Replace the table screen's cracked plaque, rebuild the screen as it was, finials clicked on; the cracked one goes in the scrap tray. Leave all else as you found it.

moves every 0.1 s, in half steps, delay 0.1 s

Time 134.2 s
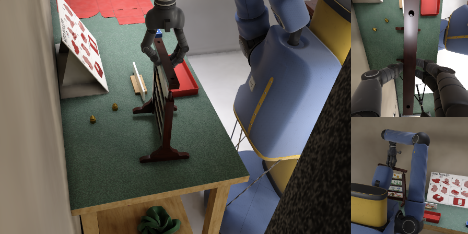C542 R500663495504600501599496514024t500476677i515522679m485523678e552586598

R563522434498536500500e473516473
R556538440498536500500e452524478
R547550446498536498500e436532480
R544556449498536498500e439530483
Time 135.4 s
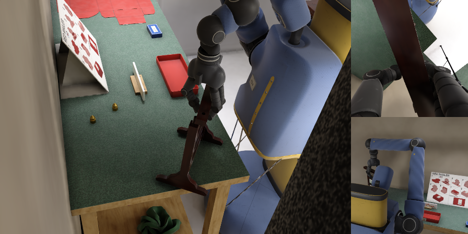C542 R527687467501600498583499444004t500486671i515508674m485519676e535598582

Rt500519491i500483492m500489497
Rt500520490i500481491m500488496
Rt500520490i500480491m500487496
R501494504500500500500
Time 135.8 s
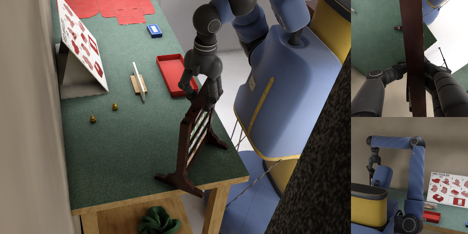C542 R524680468501600498587498450002t500488674i515512676m485514676e537596584

hold
hold
hold
R500496502
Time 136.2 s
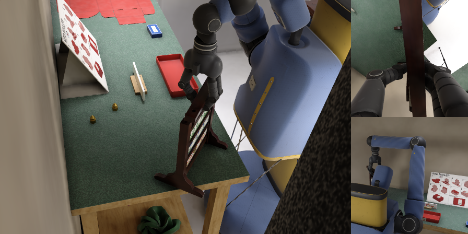C542 R524680468501600497587498450002t500488674i515511677m485514676e536596585

R500500502504500499500
R500502500
R502506500504500499500
R502506500505500497500
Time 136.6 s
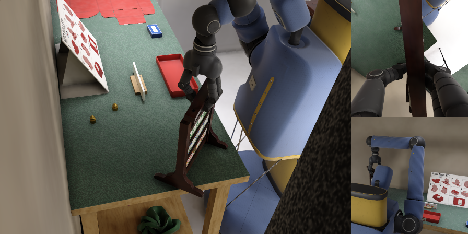C542 R524681468502600499587498450002t500488674i515511677m485514676e537596584

R502506500e515498484
R502506498504500499500e520494489
R502506500504500499500t500521489i500480490m500488496e522492487
R502506500506500499500e517494486
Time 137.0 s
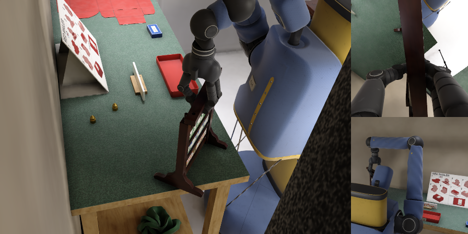C542 R524683468503600502587498450002t500488674i515511677m485514676e539595581

R502506500e509500486
R502506500503500497500e502502489
R502506500e498504492
R502504500
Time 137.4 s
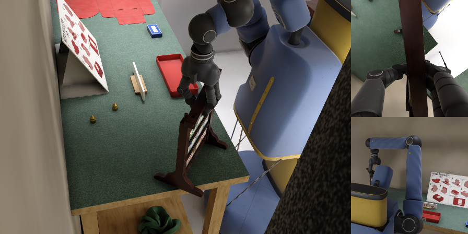C542 R524685468505600505587498450002t500488674i515511677m485514677e542594579

R502506500
R504504499
hold
Rt500521488m500489496
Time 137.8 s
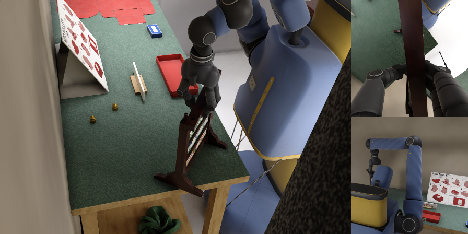C542 R524686468505600505587498450002t500488674i515511677m485514677e541595579

hold
R502498500
R502500500t500514493i500486494m500493498
Rt500503499i500497499m500498500
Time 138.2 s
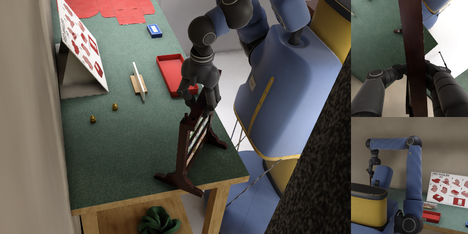C542 R524686468505600505587498450002t500488674i515511677m485514677e540595579

Rt500499500i500501500m500501500
Rt500498500i500502500m500502500
Rt500497500i500503500m500503500
Rt500494500i500507500m500505500
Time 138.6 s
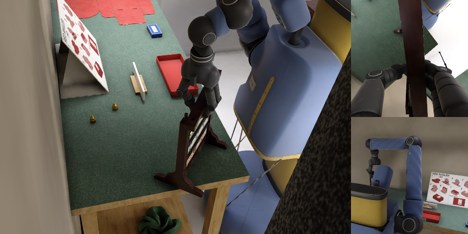C542 R524686468505600505587498450006t500486674i515514677m485516677e541595579

Rt500483501i500517500m500515500
Rt500482502i500518501m500515501
hold
Rt500493501
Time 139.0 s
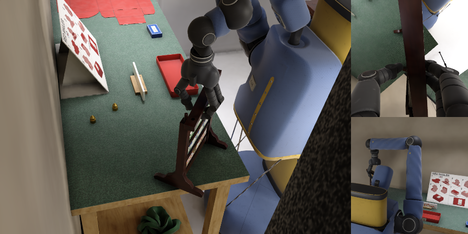C542 R524686468505600505587498450037t500470676i515529677m485530678e540595579

hold
hold
Rm500501500
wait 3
R505498503
R507498511
R512496524498498500500
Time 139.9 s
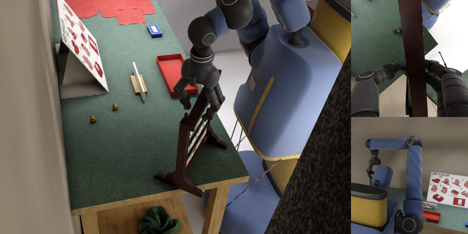C542 R524686468505600505587498450045t500466676i515533678m485533678e540595579

R520492543496496501500
R528492557496496501500
R531492563496496501500
R533492564496494501500
